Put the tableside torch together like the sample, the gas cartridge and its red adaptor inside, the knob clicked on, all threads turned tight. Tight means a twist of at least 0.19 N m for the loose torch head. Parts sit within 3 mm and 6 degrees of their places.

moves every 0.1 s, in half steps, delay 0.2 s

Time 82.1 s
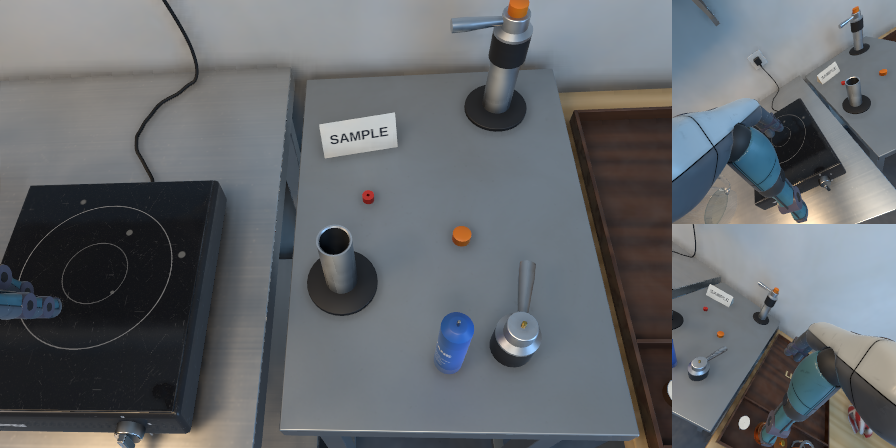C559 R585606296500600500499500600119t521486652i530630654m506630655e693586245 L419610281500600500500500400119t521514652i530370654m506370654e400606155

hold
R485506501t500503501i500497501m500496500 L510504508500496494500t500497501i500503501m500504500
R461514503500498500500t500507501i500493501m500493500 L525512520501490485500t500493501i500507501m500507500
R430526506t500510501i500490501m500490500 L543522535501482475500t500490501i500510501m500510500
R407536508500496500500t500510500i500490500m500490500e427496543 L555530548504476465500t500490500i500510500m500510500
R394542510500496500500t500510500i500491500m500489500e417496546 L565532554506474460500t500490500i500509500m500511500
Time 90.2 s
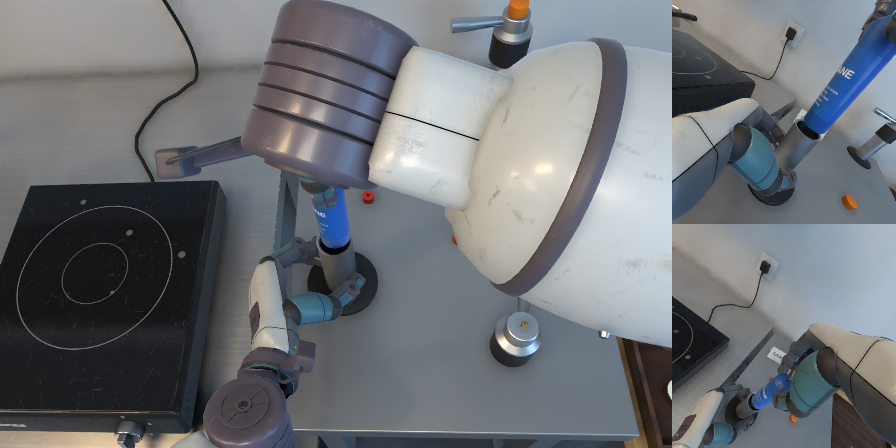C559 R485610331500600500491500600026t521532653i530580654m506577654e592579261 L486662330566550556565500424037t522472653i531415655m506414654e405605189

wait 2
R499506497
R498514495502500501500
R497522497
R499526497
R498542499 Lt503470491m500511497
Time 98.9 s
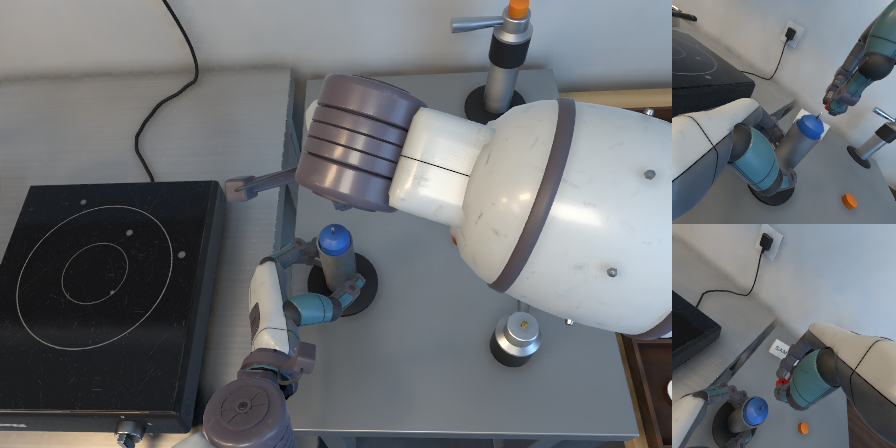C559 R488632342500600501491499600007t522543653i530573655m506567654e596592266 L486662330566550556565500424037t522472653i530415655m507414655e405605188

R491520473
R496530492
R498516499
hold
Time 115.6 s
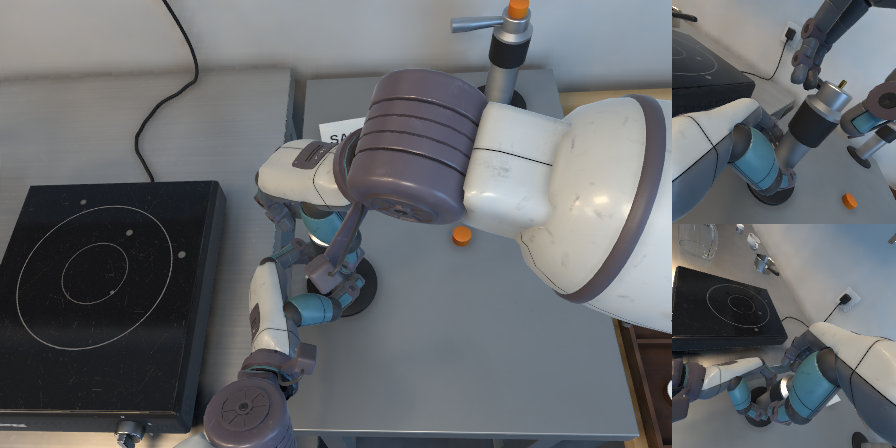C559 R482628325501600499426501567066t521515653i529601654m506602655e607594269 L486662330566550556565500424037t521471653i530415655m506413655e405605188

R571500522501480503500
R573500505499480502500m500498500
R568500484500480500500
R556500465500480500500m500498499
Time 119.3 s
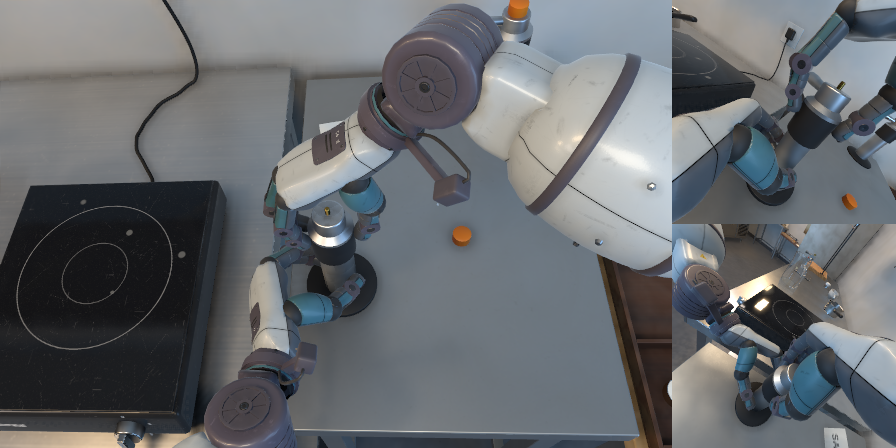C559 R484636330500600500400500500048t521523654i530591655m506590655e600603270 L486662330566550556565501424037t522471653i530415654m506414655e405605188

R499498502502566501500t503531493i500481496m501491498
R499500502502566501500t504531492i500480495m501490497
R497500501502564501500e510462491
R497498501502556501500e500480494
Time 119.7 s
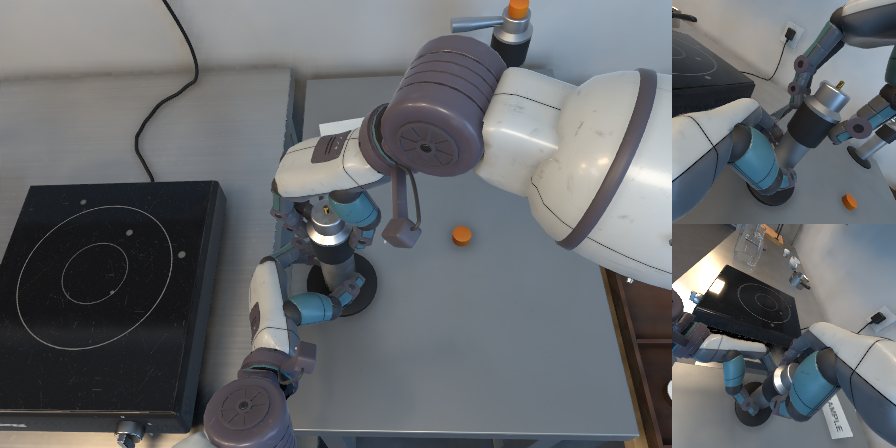C559 R484636330500600500411500545045t521524653i530590654m506589654e608594269 L486662330566550556565501424037t522471653i530415655m506414655e405605188

R499498504502546501500e494496498
R499498504502540501500
R499498504500536500500e484496496
R499498502500532500500e485504499
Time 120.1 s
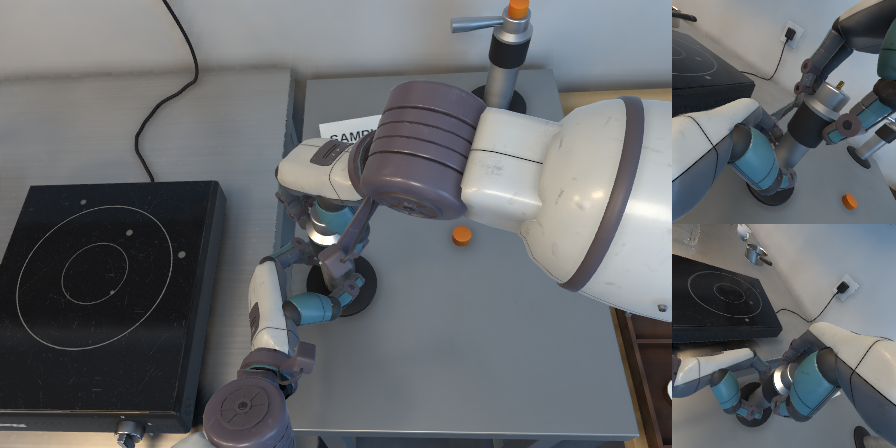C559 R484636330500600500433500574045t520524653i531589654m506589654e609589268 L486662330566550556565500424037t522471653i530415655m506414655e405605188

R499500502502530501500
R501498503503522499500t508531492
R500498504501514498500
R500498504500510500500
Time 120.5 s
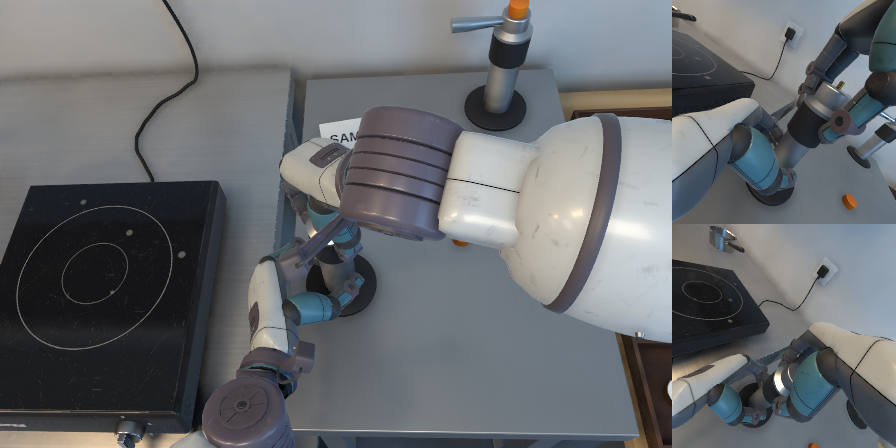C559 R484636330499600500451500587045t517524653i531589654m506589654e606589267 L485662330566550556564500424037t522471653i530415655m506414655e405605188

R501498503500510500500
R500500500500498500500t510531492 L500500500500500500500
hold
hold
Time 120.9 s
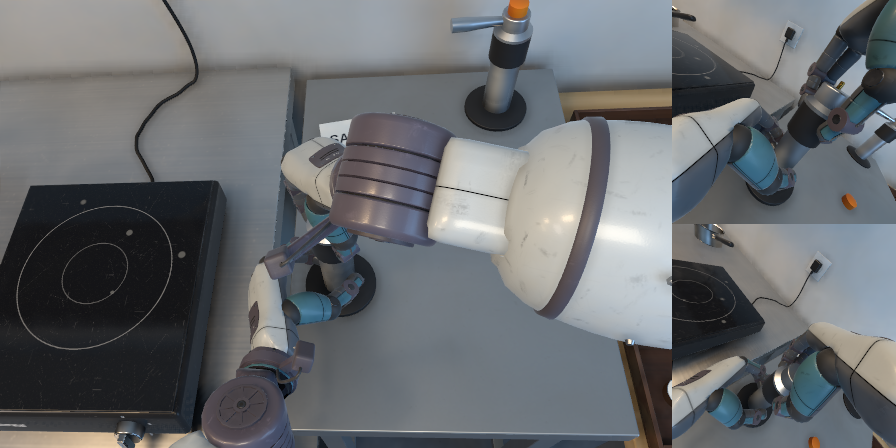C559 R484636331500600500456500590045t518524653i531589654m506589654e605588267 L485662330566550556564500423036t522471653i530415655m506413655e405605188

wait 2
Rt506522496i498486497m500493498
Rt502507499i499496499m500498499
Rt500499500i500501500m500501500
hold
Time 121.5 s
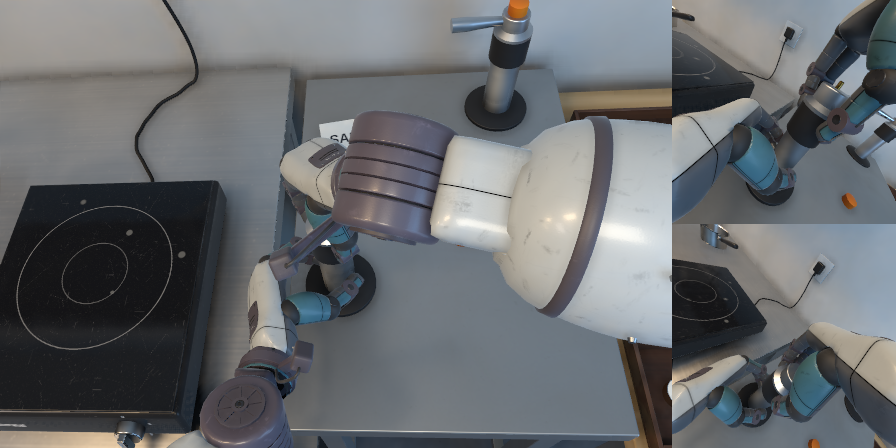C559 R484636330500600500453500588045t520524653i531589654m506589654e605588267 L485662330566550555564500423037t521471653i530415655m506414655e405605188

Rt501500500i500501500m500501500
R500496500i500501500m500501500
R500474500t501498500i500504500m500504500
R500446500t502497500i500506500m500506500
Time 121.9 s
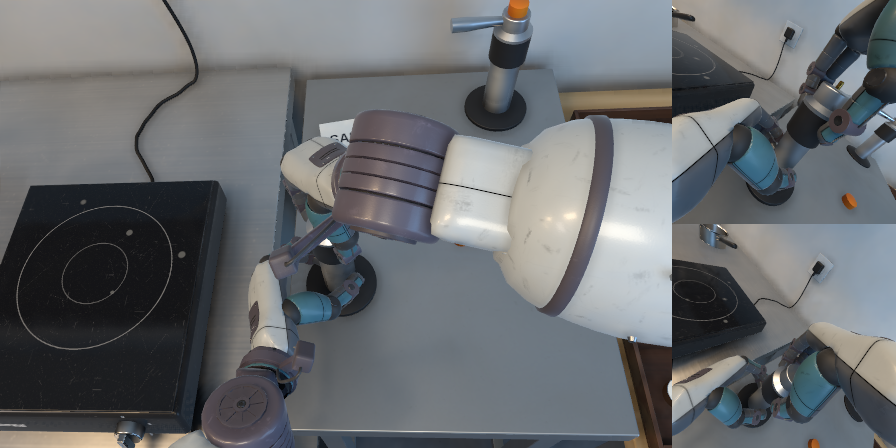C559 R484636331500600500453500588050t519521653i531591654m506590654e605588267 L486662330566550556564501423037t522471653i530415655m506414655e405605188

R504414501t502498500i499504500e491458484
R510398502t502500500
R523390506t500501500
R542406513500502500500
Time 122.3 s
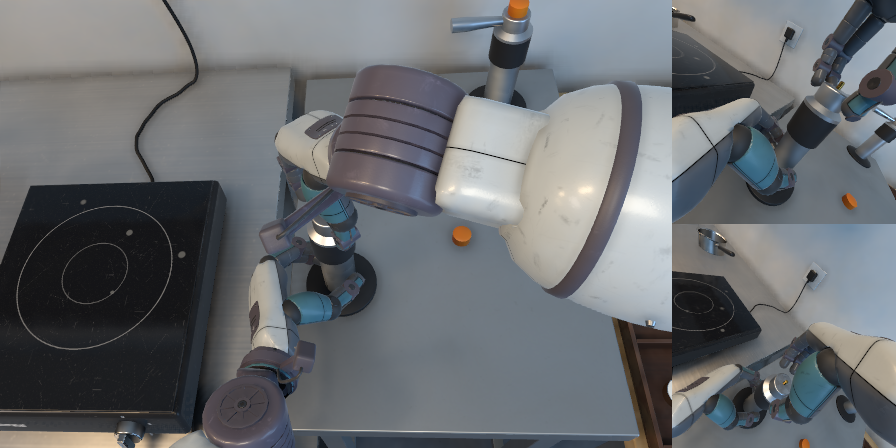C559 R484624331500600500454500589057t521518653i531596654m506596654e604584266 L486662330566550556564501423037t522471653i530415655m506414655e405605188

R567450527t500501500e546476498
R588498534500504500500
R594540535
R588562532500504500500
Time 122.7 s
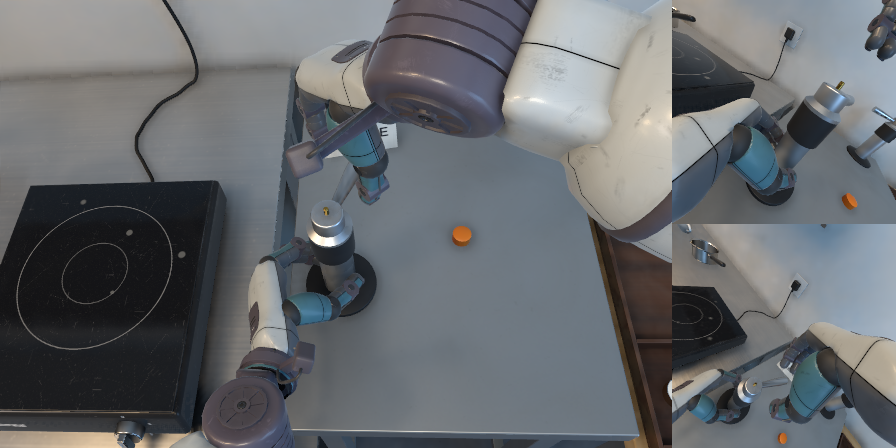C559 R492608333500600500454500589057t521519653i530596654m506596654e608577263 L485662330566550556564501423037t522471653i530415655m506414655e405605188

R581576530e577534518
R575580528e572534514
R568586525498502499500e564538511
R563594521e558542511
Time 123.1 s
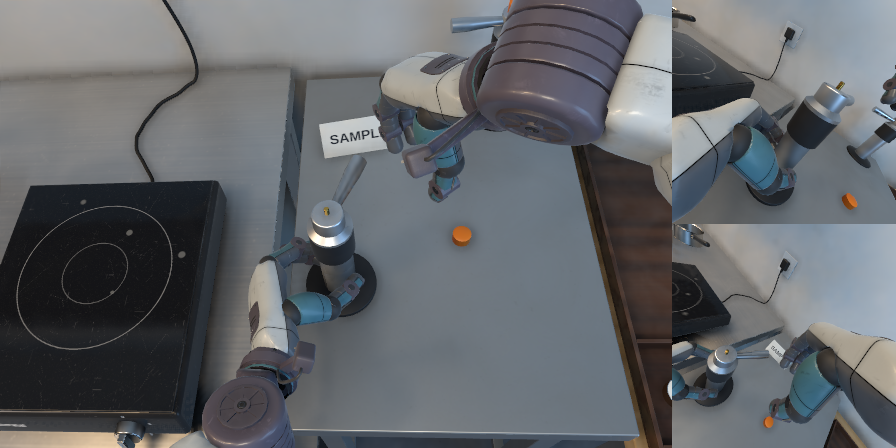C559 R512621341500600500456499590057t521519653i530596654m506596654e625582267 L485662330566550556564501423037t522471653i530415654m506414655e405605188

R551600517500502500500
R541602515500502500500
R528608510
R519606507e520548509
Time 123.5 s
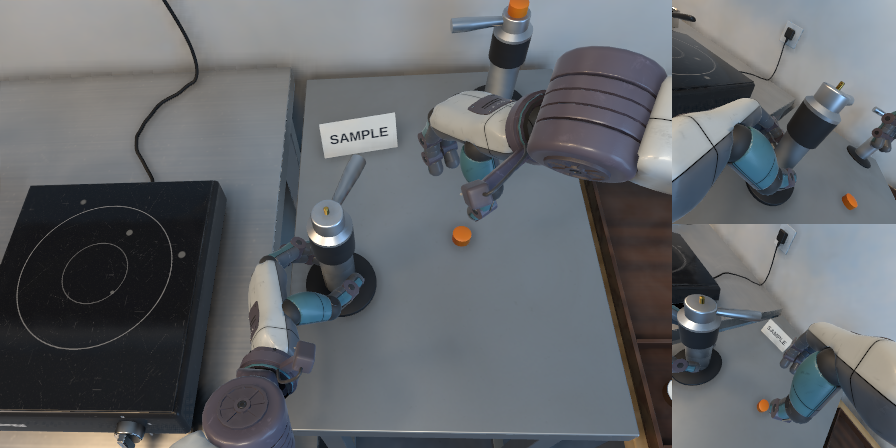C559 R524641345500600500458500591057t521519653i530596654m506596654e638590269 L485662330566550556564501423037t522471653i530415654m506414655e405605188

R510590502e511534506
R504564500
R500532500
R500510500
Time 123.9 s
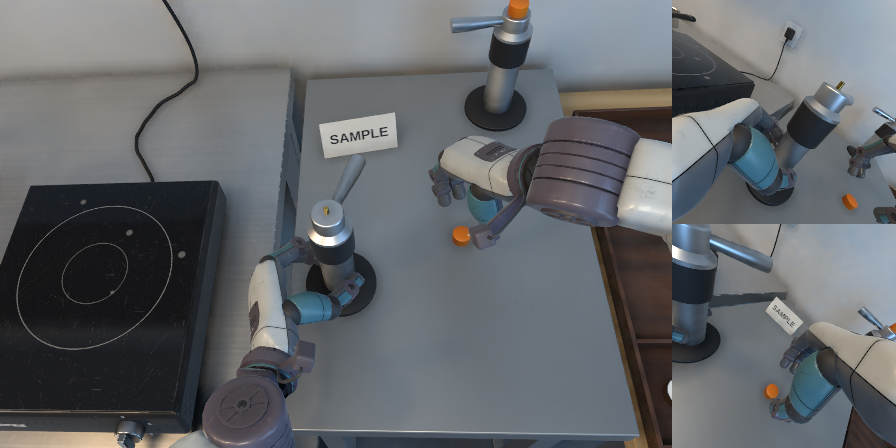C559 R528661346500600500458500591057t521519653i530596654m506596654e643601270 L485662330566550556564501423037t522471653i530415654m506414655e405605188

hold
hold
R501514498t500502500i500499500m500499500
R503526497t500505500i500495500m500495500
R503534499t500508500i500492500m500492500
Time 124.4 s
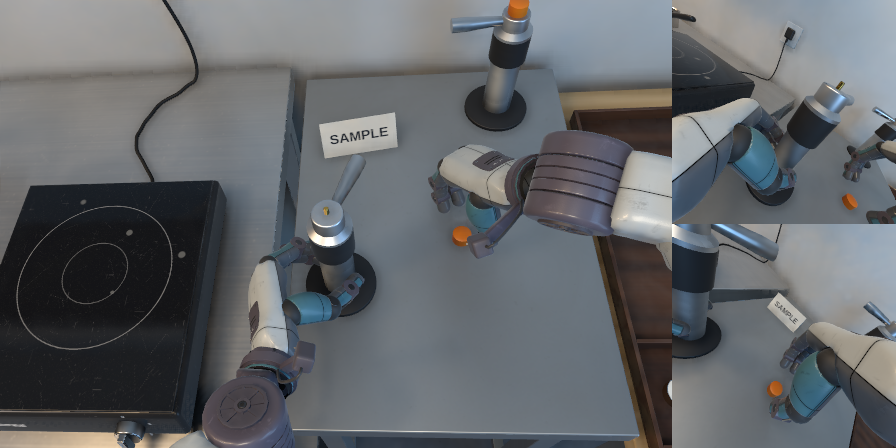C559 R528663346500600500458500591057t521519653i530596654m506596654e643603271 L485662330566550556564501423037t522471653i530415654m506414655e405605188

R500528500t500504500i500496500m500495500
R498518499t500503500i500496500m500495500
Rt500503500i500497500
hold
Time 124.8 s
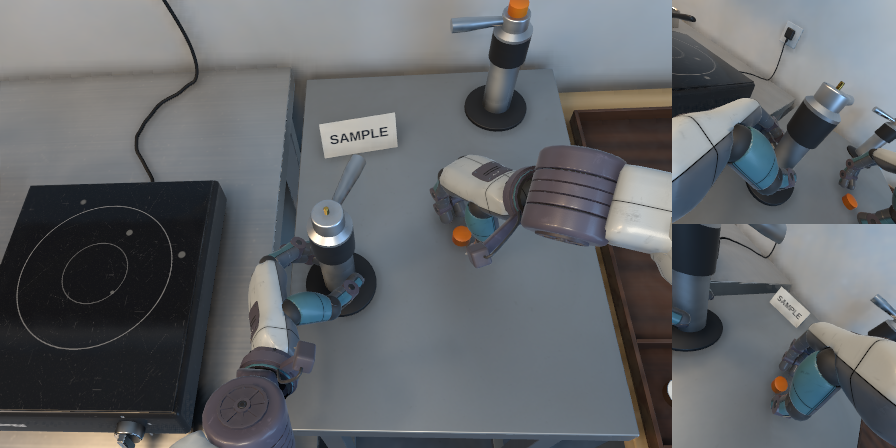C559 R528668346500600500458500591045t521525653i530590654m506590654e643606271 L485662330566550556564501423037t522471653i530415654m506414655e405605188

Rt500501500i500499500
Rm500499500
Rt500503500i500496500m500496500
Rt500504500m500495500
Rt500505500i500496500m500495500
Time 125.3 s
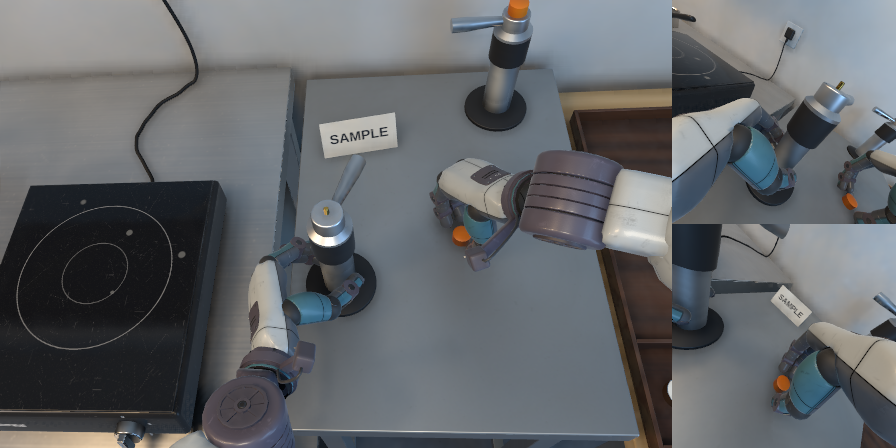C559 R528670346500600500458500591038t522528653i530586654m506586654e643607271 L485662330566550556564501423037t522471653i530415654m506414655e405605188

Rt500504500i500496500m500495500
Rt500504500i500496500m500495500
Rt500504500i500496500m500495500
Rt500504500i500496500m500495500
